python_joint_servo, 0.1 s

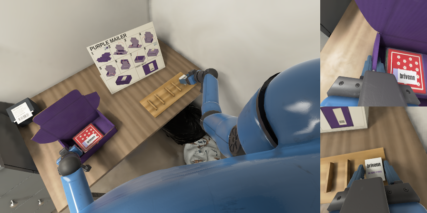R joints 36 25 59 40 -61 -67, 631 -460 810, 66 22 -72, 31 -95 0, 59. L joints 6 -18 112 -15 -54 23, 460 300 816, 62 27 -74, 41 -91 0, 13. Torso joints 689. Base. Camera 91 -28 1599, 46 -21 -86, -42 -91 0
right.servo_j([0.627, 0.435, 1.030, 0.698, -1.067, -1.162])
right.gripper.move(0.059)
left.servo_j([0.098, -0.312, 1.949, -0.264, -0.940, 0.398])
left.gripper.move(0.013)
torso.move(0.689)
base.move(0.000, 0.000, 0.000)

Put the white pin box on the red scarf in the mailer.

right.gripper.move(0.047)
left.servo_j([0.098, -0.311, 1.949, -0.263, -0.944, 0.398])
left.gripper.move(0.010)
